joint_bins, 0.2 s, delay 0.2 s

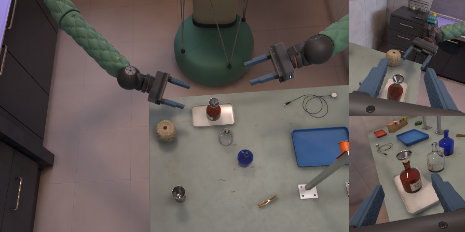R joints 66 51 -80 100 -35 31 -77, 807 -94 914, 18 95 -26, 98 -19 -1, 73. L joints 61 55 -60 109 122 -36 -47, 794 128 1064, 27 -93 -26, -96 -27 -1, 56. Torso joints 641. Camera 1368 11 1998, -40 -11 -91, -8 99 -9

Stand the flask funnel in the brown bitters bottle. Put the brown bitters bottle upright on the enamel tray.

done
